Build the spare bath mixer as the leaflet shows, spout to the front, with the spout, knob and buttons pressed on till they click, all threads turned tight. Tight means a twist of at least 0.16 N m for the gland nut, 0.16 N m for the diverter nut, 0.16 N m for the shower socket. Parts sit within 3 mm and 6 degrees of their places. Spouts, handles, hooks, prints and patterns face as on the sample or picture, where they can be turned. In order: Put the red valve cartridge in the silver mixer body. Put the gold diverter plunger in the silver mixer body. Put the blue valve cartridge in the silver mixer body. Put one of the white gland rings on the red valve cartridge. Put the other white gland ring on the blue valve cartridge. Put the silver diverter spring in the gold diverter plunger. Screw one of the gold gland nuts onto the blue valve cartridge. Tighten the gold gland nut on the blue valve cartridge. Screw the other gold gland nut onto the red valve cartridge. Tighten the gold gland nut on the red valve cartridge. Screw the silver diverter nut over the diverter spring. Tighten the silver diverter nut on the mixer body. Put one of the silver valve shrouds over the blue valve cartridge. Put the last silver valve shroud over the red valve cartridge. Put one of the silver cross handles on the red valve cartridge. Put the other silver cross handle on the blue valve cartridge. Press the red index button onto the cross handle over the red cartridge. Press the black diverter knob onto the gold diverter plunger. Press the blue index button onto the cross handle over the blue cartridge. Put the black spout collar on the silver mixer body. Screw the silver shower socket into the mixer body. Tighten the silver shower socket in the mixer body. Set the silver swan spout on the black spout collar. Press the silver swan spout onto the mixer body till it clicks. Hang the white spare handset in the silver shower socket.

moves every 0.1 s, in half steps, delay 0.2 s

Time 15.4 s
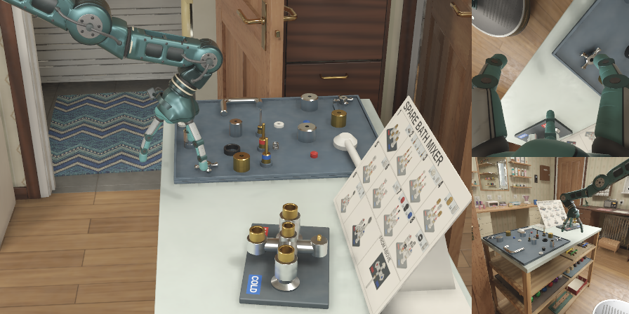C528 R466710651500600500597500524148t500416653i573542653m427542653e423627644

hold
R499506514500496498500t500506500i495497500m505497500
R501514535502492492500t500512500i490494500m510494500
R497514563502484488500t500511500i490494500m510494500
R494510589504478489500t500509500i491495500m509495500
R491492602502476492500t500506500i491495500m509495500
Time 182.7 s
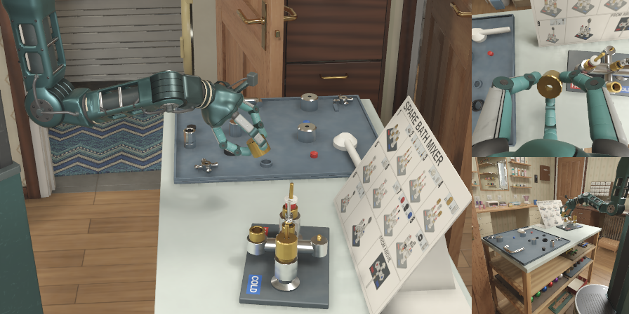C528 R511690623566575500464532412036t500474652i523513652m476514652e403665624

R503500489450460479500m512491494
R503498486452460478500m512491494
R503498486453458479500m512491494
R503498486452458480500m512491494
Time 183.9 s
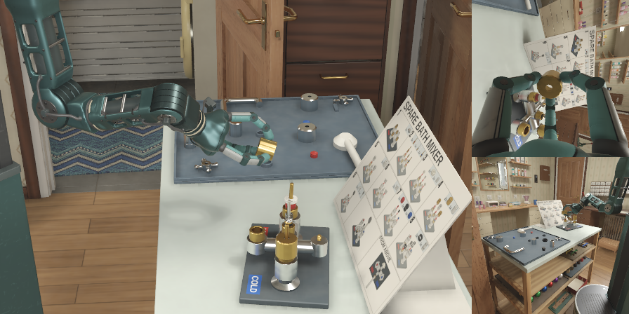C528 R514688614591539515539431439036t500474652i523513652m476514652e408664621

R508492483452454486500m512491494
R510492482453456488500m512491494
R510494482453456488500m512491494
R511494483453454488500m512491494
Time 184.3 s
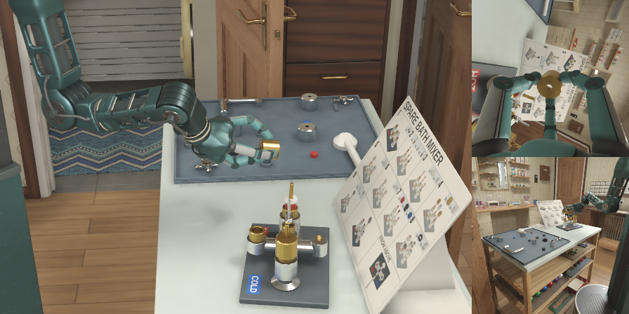C528 R515687610586538534544411488036t500474652i523513652m476514652e415663617

R513494484453454490500m512491494
R513492484455456492500m512491494
R513492487455456492500m512491494
R513494487456456493500m512491494
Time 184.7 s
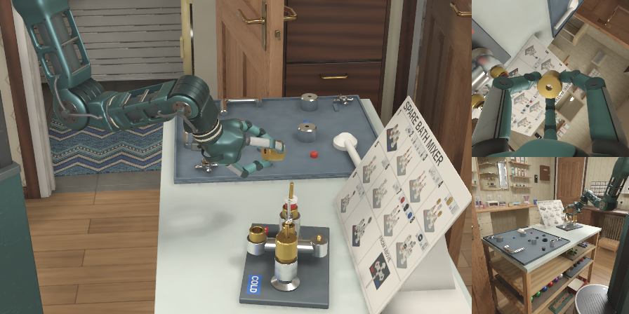C528 R518686607576545547533411532036t500474652i523513652m476514652e423661613

R513494487456456493500m512491494
R513494487456456493500m512491494
R513494490458458495500m512491495
R514494489459458496500m512491495
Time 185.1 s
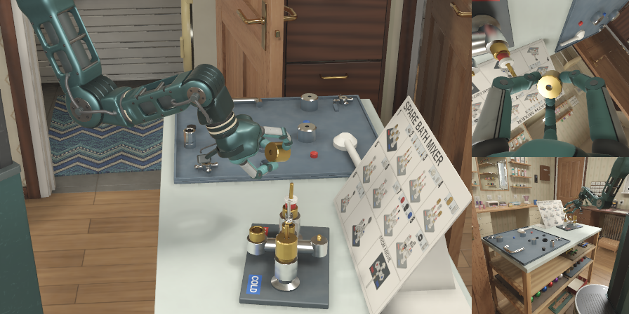C528 R520685604561559553512427567036t500474652i523513653m476514652e430659611

R513494487459458499500m512491495
R511496489459460499500m512491494
R511496489458460497500t500509497m512491494
R511496489459460499500i488492495m512491494
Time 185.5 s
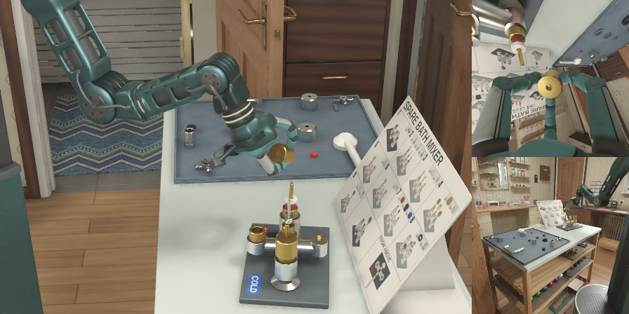C528 R522684602548572551489447584036t500474652i523513653m476514652e434656610

R510496490459460499500i488492495m512491494
R508498491459460499500i488492495m512491494
R510498490460462500500i488492495m512491495
R510500490460462500500i488492495m512491495
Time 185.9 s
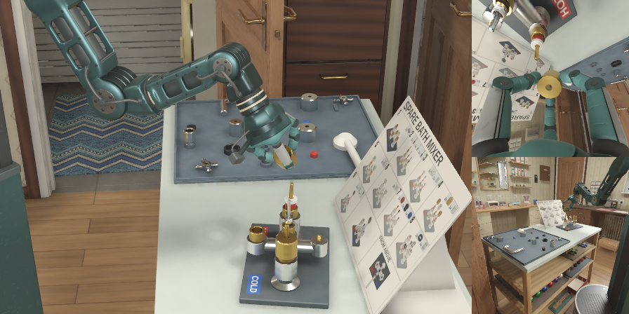C528 R524684599533587537459478589036t500473652i523513653m476514652e439654612

R507500490459462502500i488492495m512491495
R507500493459462502500i489492495m512491494
R506500494460462500500i489492495m512491494
R504504496460464500500i489492495m512491494
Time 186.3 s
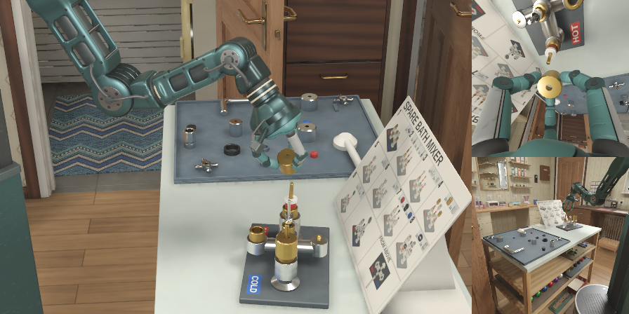C528 R526685596524596517435503576037t500474652i523513653m476514652e441654614

R504504496459464502500i488492495m512491494
R506502497459464502500i488492495m512491494
R504502499463468503500i489492495m512491494
R501504501467472502500i489492495m512491494
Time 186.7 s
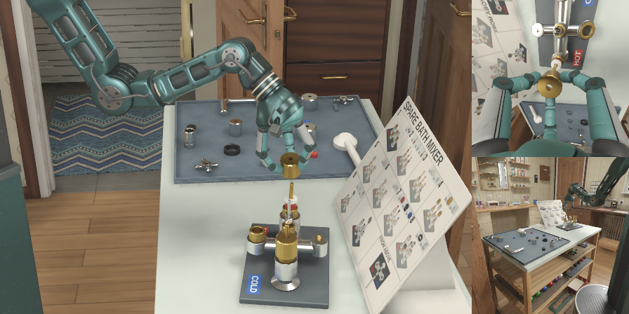C528 R527686594521597493417522551036t500474652i523513653m476514652e439655618

R500510503477480500500i489492495m512491494
R499514501489488500500i489492495m512491494
R499512499i489492495m512491494
R500508500i489492495m512491494
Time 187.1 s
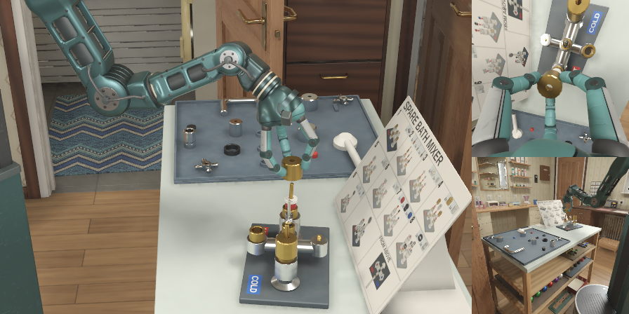C528 R528688594523595480410528533037t500474652i523513653m476514652e436657620

R500504500500500500500i489492495m512491494
Ri489492495m512491494
Ri489492495m512491494
Ri489492495m512491494
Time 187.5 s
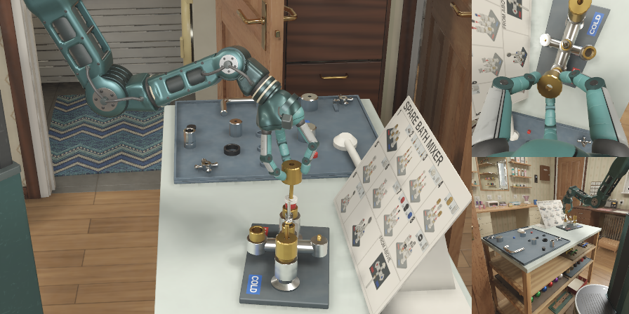C528 R528689594523595479410528532037t500474652i523513653m476514652e436657620

R500500500i489492495m512491494
R500512500503500503500i489492495m512491494
R501524499504500507500i489492495m512491494
R500532497i489492495m512491494
R499534499i489492495m512491494
R497532500i489492495m512491494
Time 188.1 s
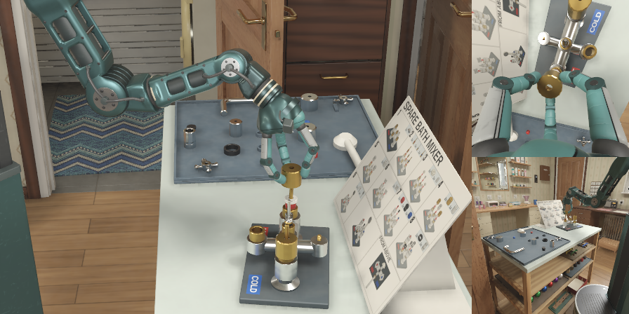C528 R528692594520596481409525533037t500474652i523513653m476514652e437657619

R499522501i489492495m512491494
R499516501i489492495m512491494
R500514500i489492495m512491494
Ri489492495m512491494
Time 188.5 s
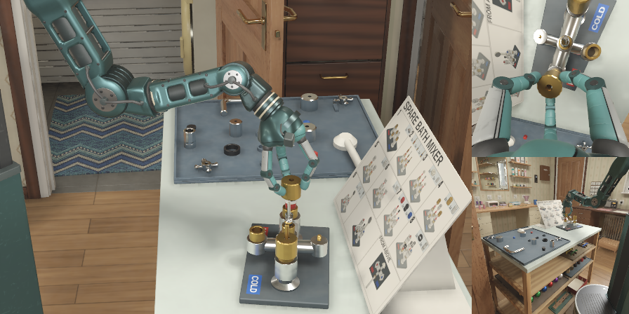C528 R528699594519596481409525533037t500474652i523513653m476514652e435657620

Ri489491495m511491494
Ri489491495m512491494
Ri489491495m512491495
R500502500i489491495m512491495
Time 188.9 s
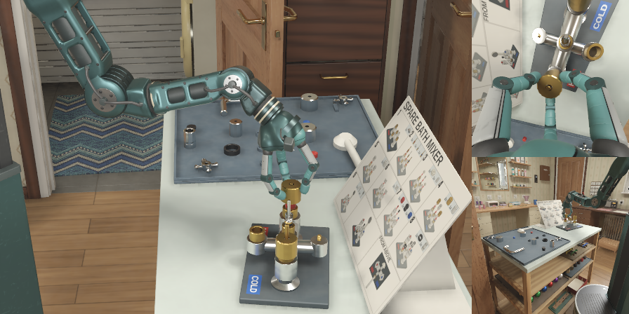C528 R528700594520596481409525533037t500474652i523513652m476514652e435657619

R500514500i489491495m512491495
R500526500i489491495m512491494
R499528501i489491495m512490494
R499518501i489491495m512490494
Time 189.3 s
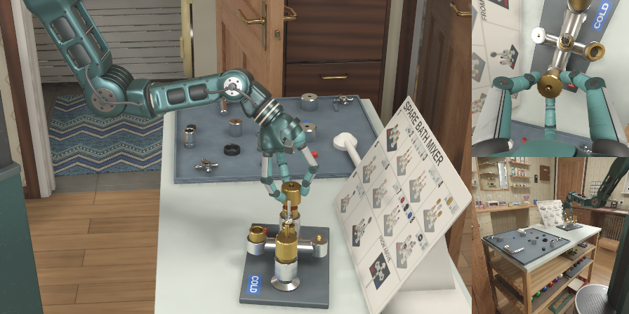C528 R528703594519596481409525533037t500474652i523513653m476514652e435657620

R499510501i489491495m512491495
Ri489491495m512491495
Ri489491495m512490494
R500500500i489491495m512490494
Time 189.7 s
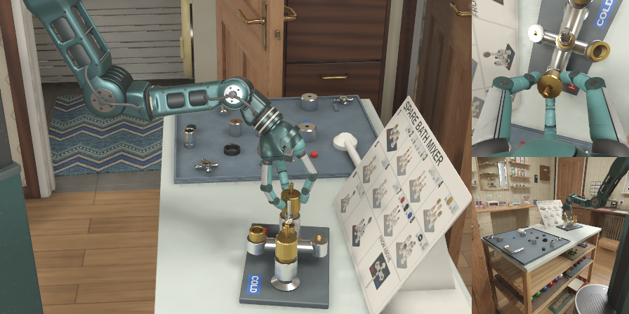C528 R528706594520596481409525533037t500474652i523513653m476514652e435657620

Ri489491495m512490494
Ri489491495m512490494
Ri489491495m512490494
Ri489491495m512490494
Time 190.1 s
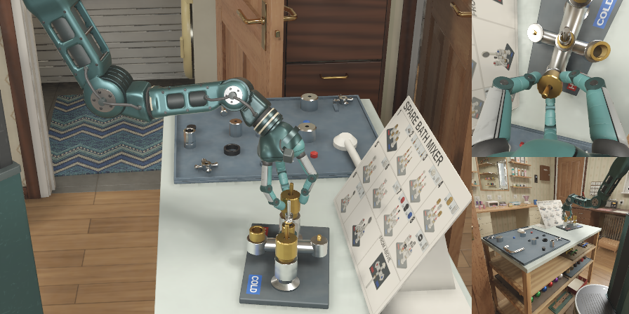C528 R528706594520596481409525533036t500474652i523513653m476514652e435657620

R500498500504520496500i489491495m512490494
R500498500511554489500i489491495m512490494
R500498500517580486500i489491495m512490494
R500498500520592483500i489491495m511490495
R501500501520600480500i489491495m511491495
